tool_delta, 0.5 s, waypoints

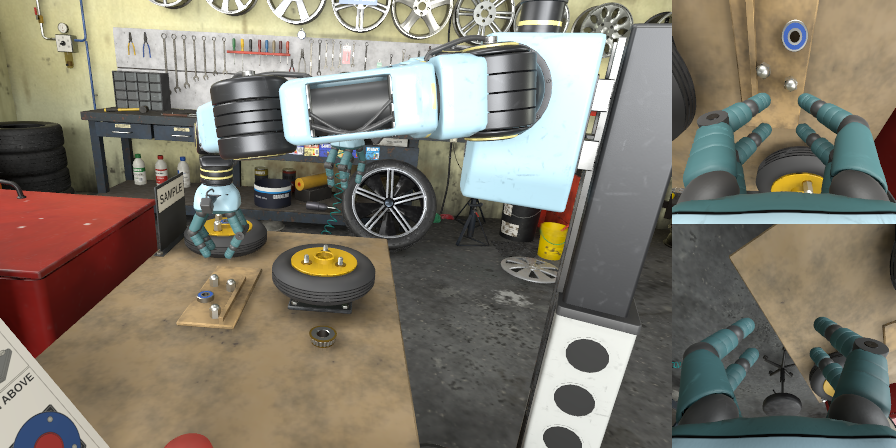R 36 256 1047, 0 100 0, -49 0 -87, 58, tips 18 -37 131, 19 37 131, -19 37 131, -19 -37 131. L -213 344 793, 0 100 0, -100 0 -1, 26, tips 19 21 131, 19 -21 131, -19 -22 131, -19 22 131. Base. Camera 426, 2 34 94, 100 -5 0

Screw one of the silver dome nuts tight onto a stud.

R500500500500500500501t500499500i500500500m500500500r500499500 L499508555499500506501t500500500i500500500m500500500r500499500 B500500500
